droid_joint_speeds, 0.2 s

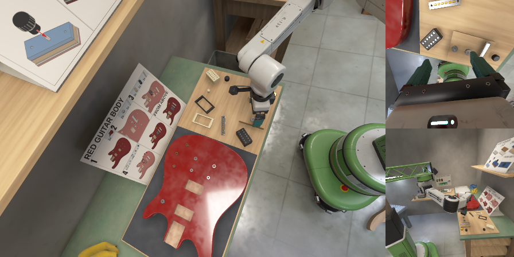R joints 83 88 -108 117 -99 72 40, 660 -149 988, 4 5 -100, -9 -99 -5, 94. Torso joints 527. Base. Camera 804 160 1678, 13 -37 -92, -98 8 -18

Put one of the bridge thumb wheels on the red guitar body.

[0.01, 0.05, 0.01, -0.02, 0.00, 0.14, 0.06, 0.00, 0.002, 0.000, 0.000, 0.00]
